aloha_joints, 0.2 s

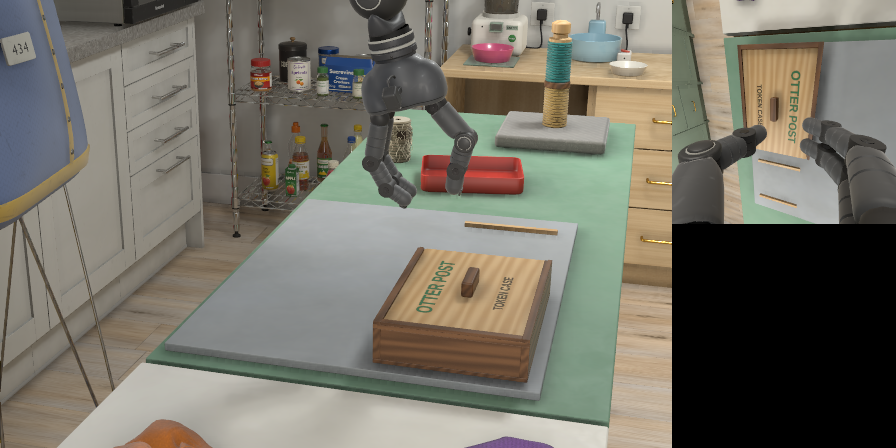R joints 123 35 -119 113 -66 6 -7, 776 -167 216, 26 2 -96, -96 13 -26, 45, tips 0 -34 176, 15 33 178, -15 33 178. Torso joints 612. Camera 887 -1517 643, -16 93 -34, 99 17 0
[2.138, 0.617, -2.085, 1.979, -1.149, 0.097, -0.120, 0.29, 0.000, -0.034, 0.176, 0.015, 0.033, 0.178, -0.015, 0.033, 0.178, 0.612]

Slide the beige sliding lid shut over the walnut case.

[2.151, 0.633, -2.077, 2.018, -1.148, 0.062, -0.097, 0.30, 0.000, -0.034, 0.176, 0.015, 0.033, 0.178, -0.015, 0.033, 0.178, 0.612]
